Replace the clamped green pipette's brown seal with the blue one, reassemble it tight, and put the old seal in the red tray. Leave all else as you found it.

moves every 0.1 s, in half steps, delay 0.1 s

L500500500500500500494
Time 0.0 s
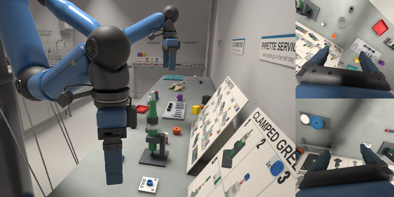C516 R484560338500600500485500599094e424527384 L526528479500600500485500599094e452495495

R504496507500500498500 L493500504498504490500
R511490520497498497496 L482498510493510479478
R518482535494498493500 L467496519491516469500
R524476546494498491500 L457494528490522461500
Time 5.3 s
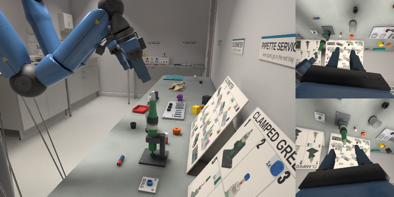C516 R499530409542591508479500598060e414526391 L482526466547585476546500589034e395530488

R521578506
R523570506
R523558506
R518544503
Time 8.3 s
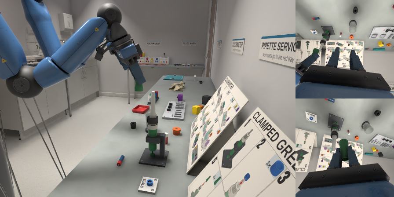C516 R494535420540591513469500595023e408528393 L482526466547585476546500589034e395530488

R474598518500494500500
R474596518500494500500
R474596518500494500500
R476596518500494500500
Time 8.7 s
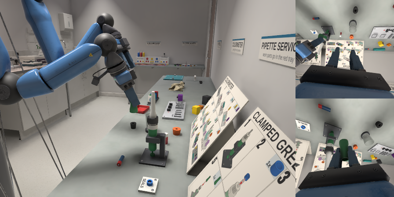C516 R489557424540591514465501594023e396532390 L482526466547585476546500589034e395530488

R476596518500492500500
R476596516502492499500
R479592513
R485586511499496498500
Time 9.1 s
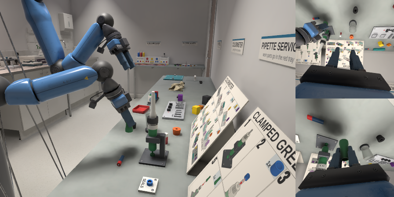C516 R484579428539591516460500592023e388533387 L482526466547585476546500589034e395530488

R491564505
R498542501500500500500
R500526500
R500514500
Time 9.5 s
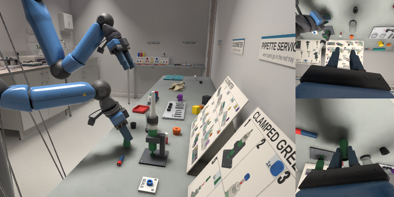C516 R482594430539591517459501591023e386533387 L482526466547585476546500589034e395530488

R499506498
hold
hold
hold
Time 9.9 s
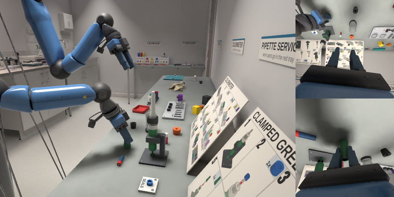C516 R482595430539590517459501591023e386533387 L482526466547585476546500589034e395530488

R499506498500500500525
hold
hold
hold
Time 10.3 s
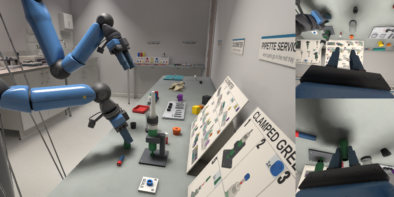C516 R482596430539590517459500591031e386533387 L482526466547585476546500589034e395530488

hold
hold
R496490499
R491476497
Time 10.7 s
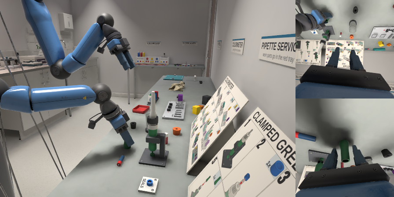C516 R482596430539590517459500591048e386533387 L482526466547585476546500589034e395530488

R483456493501502502500
R474434485503508503500
R479432479510526505500
R493446477519548509500
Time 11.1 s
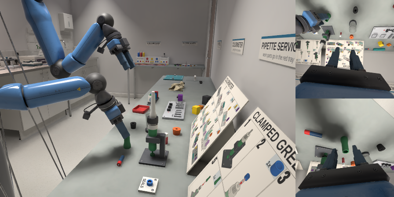C516 R477585427539591517464498593048e382534385 L482526466547585476546500589034e395530488

R504458474527566513500
R510462472532578515500
R514462472532582515500
R514464471532582515500
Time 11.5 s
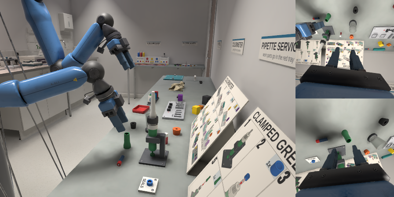C516 R478575421538591516517476596048e381534385 L482526466547585476546500589034e395530488

R512464471534584515500
R512464471534584515500
R512464471533582513503
R514464471533584513500
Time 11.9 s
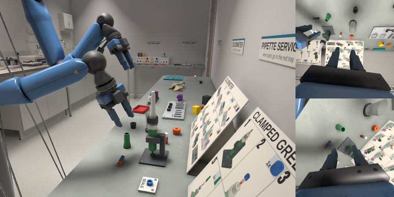C516 R481567415538591515572460557048e384534385 L482526466547585476546500589034e395530488

R514464471532584515500
R513464473532584515500
R513464473533584513500
R515462474533584513500
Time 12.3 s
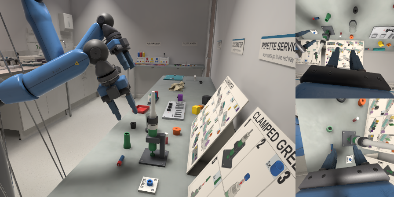C516 R484559408537592514593464491051e388533385 L482526466547585476546500589034e395530488

R521462481533582513500
R532462490534582515500
R542468502534578515500
R550476512529570512500
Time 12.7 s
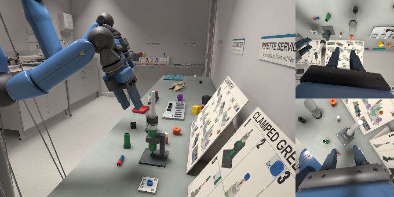C516 R490550405537592515570483430051e396532386 L482526466547585476546500589034e395530488

R549500516522554510500
R541530517514534506500
R533554513507516502500
R529566512
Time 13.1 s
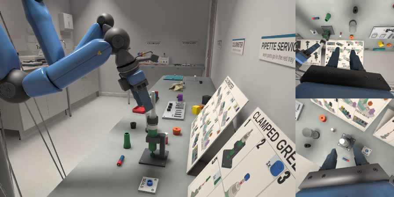C516 R500553408536592515541499409051e406530388 L482526466547585476546500589034e395530488

R522560510
R515544508
R510528505500500500460
R505512503500500500460
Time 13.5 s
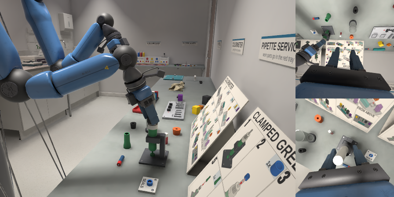C516 R505564410536592515541499409051e407529388 L482526466547585476546500589034e395530488

R501502502499500498460
R500500500499500498460
R498500501500500500463
hold
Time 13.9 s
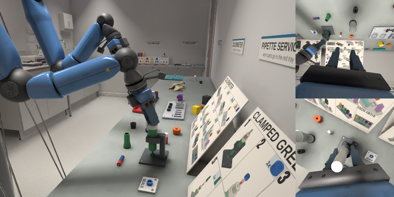C516 R506566410536592515540499408037e407529388 L482526466547585476546500589034e395530488

hold
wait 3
R498500501500476500500
R498500501500448500500
R498500501500422500500
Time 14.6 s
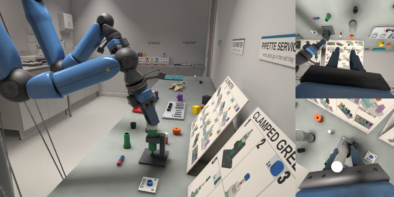C516 R506566410536592516542499409037e408529388 L482526466547585476546500589034e395530488

R500500500501400502500
R500500500499392503500
R500500500498392501500
R500500500500392500500
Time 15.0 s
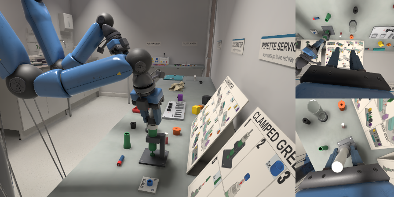C516 R506566410519592534589499453037e418525385 L482526466547585476546500589034e395530488

R502500499498392501500
R502500499498392501500
R502500499498392501500
R502500499498392501500
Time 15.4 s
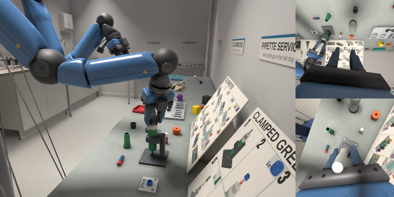C516 R505566410487592537594499534037e435514386 L482526466547585476546500589034e395530488

R504500501498392501500
R504500501498392501500
R504500501498392501500
R503500501498392501500
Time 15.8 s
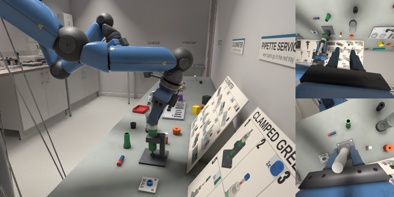C516 R505566410463592511527499596037e449499393 L482526466548585476546500589034e395530488

R503500503497392499500
R503500503497390499500
R503500503497390499500
R503500503497392499500
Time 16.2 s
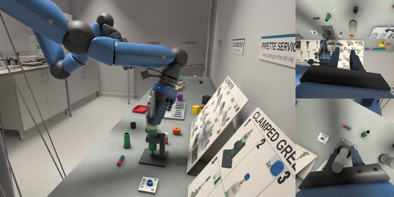C516 R505566410467592480447499585037e449497402 L482526466547585476546500589034e395530488

R503500503499392498500
R503500503499392498500
R501500504499392498500
R501500504499390498500
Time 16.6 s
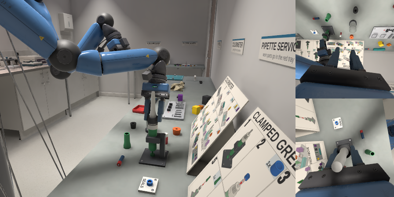C516 R505566410493592461402499517037e435511405 L482526466547585476546500589034e395530488

R501500504499390498500
R501500504502392499500
R499500504502392499500
R499500504500390500500
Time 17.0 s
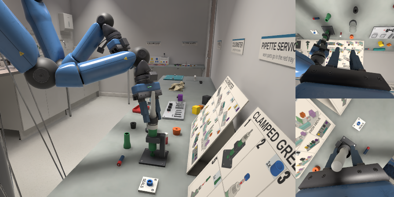C516 R506566410524592469421499439037e418523399 L482526466547585476546500589034e396530488

R499500503500394500500
R499500503500414500500
R499500503500440500515
hold
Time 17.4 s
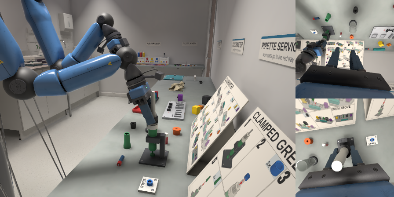C516 R506566410539592494485499401037e408528392 L482526466547585476546500589034e395530488

R499500503500500500500
R499500503500526500500
R501498502499552498500
R500498500499580498500
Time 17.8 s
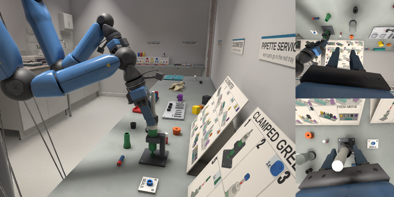C516 R505566410539592495489499401052e407529392 L482526466547585476546500589034e395530488

R500498500502600499500
R501498502502610499500
R501498502500612500500
R502498499499614498500
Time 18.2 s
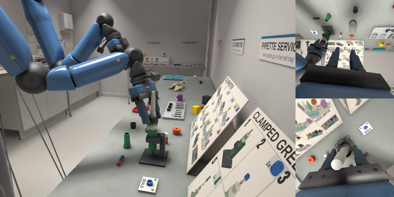C516 R505566410526592471426500432052e416524398 L482526466547585476546500589034e395530488

R502498499499616498500
R500498500500614500500
R500498500502614499500
R500500500502614499500
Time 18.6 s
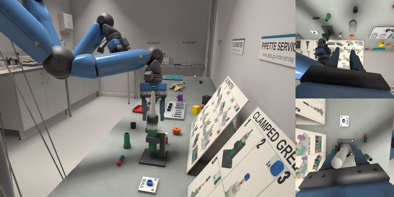C516 R506566411495592461401500513052e434511405 L482526466547585476546500589034e395530488

R499500498500614500500
R499500498499614498500
R499500498501616497500
R497500499502616499500
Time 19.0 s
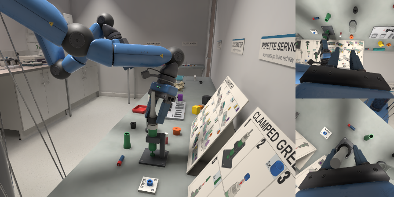C516 R506566410467592479447501585052e449496403 L482526466547585476546500589034e395530488

R497500499502614499500
R499500498500614500500
R499500498500614500500
R500500500500614500500
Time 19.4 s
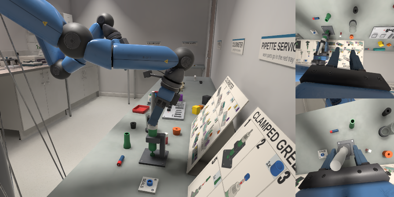C516 R506566410463592512533500595052e449499393 L482526466547585476546500589034e395530488

R498500501500612500460
R498500501500592500460
R496500501500566500460
R498500501500538500460
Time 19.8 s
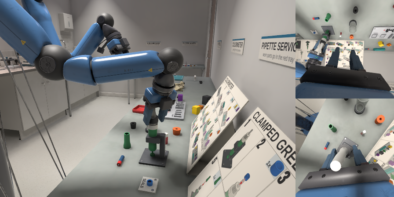C516 R506566410482592534588500548049e435514386 L482526466547585476546500589034e395530488

R502500499500512500490
R502500499500500500490
R503500501500500500490
hold
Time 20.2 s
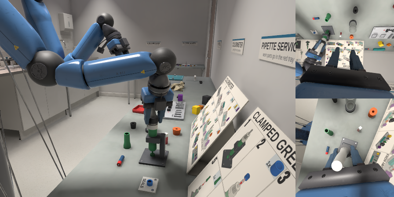C516 R505566410490592537597500526037e432516385 L482526466547585476546500589034e395530488

hold
hold
hold
R503500501500474500500
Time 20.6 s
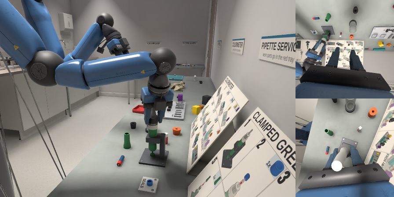C516 R505566410490592537597500525037e432516385 L482526466547585476546500589034e395530488

R503500501500446500500
R503500501500418500500
R503500501500394500500
R503500501500384500500
